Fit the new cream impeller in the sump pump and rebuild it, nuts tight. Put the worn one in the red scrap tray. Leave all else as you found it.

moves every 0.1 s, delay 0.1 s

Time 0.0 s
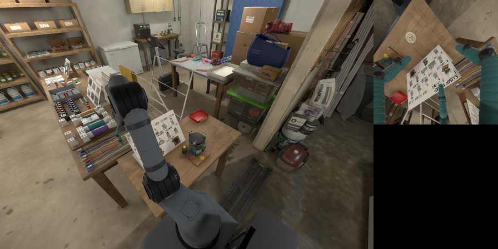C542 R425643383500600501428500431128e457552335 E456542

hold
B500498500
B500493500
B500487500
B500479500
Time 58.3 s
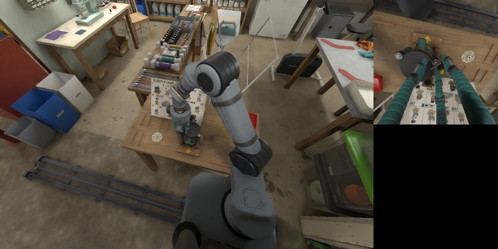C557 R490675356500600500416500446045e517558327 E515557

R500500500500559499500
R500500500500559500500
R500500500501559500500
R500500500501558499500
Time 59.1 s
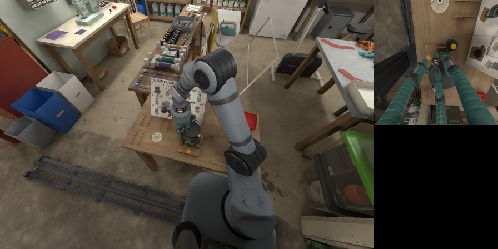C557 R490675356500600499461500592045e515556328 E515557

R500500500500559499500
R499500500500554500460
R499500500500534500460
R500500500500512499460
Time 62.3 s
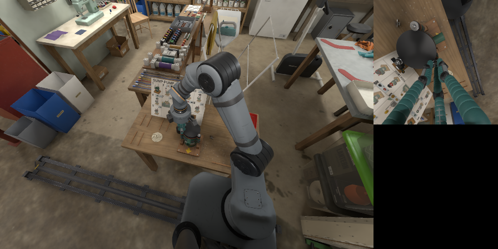C557 R490675355500600500513500401015e518558327 E515557

R500500502499441500500
R500500502500441500500
R499500502500442500500
R499500502500441500500
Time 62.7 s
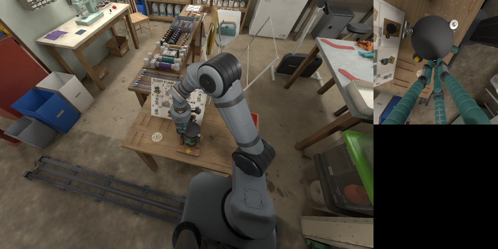C557 R490675356500600499584500446015e518558327 E515557

R499500502500445500530
R499500502500466500500
R499500501500487501500
hold
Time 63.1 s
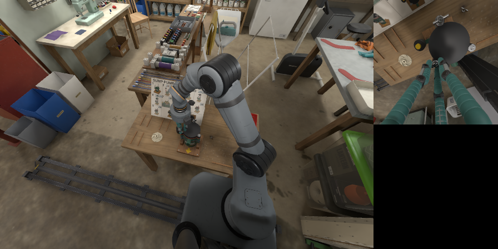C557 R490675356500600499600500507025e518559327 E515557

hold
hold
R500500500500504499500
R499500500500524499500
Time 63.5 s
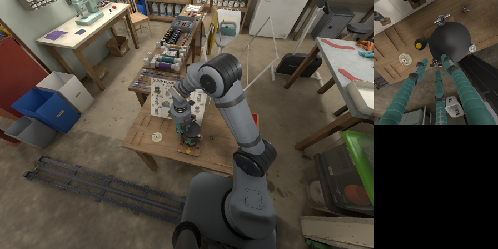C557 R490675356500600499600500507045e519559327 E515557

R499500499501546500500
R500500499501557500500
R501500499500559499500
R500500500500560499500
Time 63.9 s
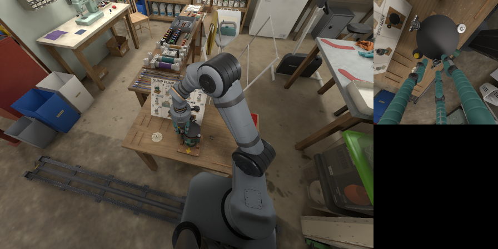C557 R490675356500600500582500443045e518558327 E515557

R499500500500558500500
R500500500500558500500
R501500500500559499500
R500500500500558499500
